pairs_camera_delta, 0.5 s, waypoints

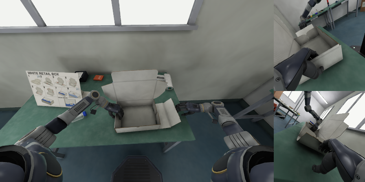R 333 170 707, -56 49 67, -82 -47 -34, 60, tips 15 9 124, 21 84 125, 4 84 125, -12 85 122, -28 87 110. L -148 203 685, 9 82 57, -100 7 6, 18, tips 16 -36 122, 21 -69 125, 4 -69 124, -12 -69 121, -27 -66 109. Base. Head 0 48. Camera 1448, 0 -67 -75

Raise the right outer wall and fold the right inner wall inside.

R: position x=-42 y=-19 z=-27 rotation rx=+0.6 ry=-3.6 rz=-0.4 grip=+5 thumb thumb_x=+0 thumb_y=-3 thumb_z=+0 index index_x=+0 index_y=+1 index_z=+0 middle middle_x=+0 middle_y=+2 middle_z=+0 ring ring_x=+0 ring_y=+2 ring_z=+0 little little_x=+0 little_y=+2 little_z=+0 | L: position x=-3 y=+5 z=+2 rotation rx=-0.4 ry=-0.2 rz=+0.5 grip=-15 thumb thumb_x=+0 thumb_y=-22 thumb_z=-9 index index_x=+0 index_y=+17 index_z=-5 middle middle_x=+1 middle_y=+8 middle_z=-2 ring ring_x=+0 ring_y=+4 ring_z=-1 little little_x=+0 little_y=+1 little_z=+0 | base forward=+0 left=+0 turn_left=+0.0
